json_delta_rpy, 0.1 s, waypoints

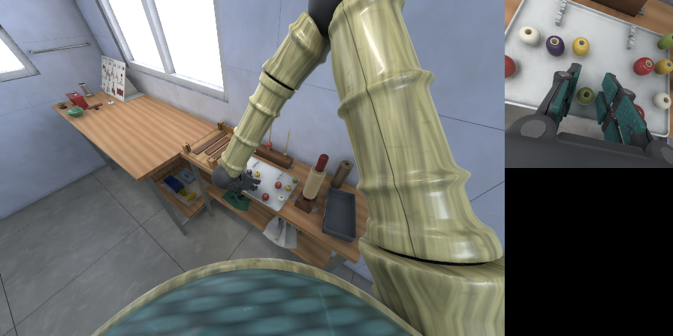R 612 -56 48, 47 -44 -77, -67 -74 1, 33. Head -6 46. Camera 131 -8 642, 69 -7 -72, -10 -99 0

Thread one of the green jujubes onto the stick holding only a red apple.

{"arm": {"position": {"x": 1.8, "y": -1.9, "z": -8.0}, "rotation": {"roll": 0.4, "pitch": -0.3, "yaw": 0.2}}, "head": {"pan": 0.6, "tilt": 0.0}}
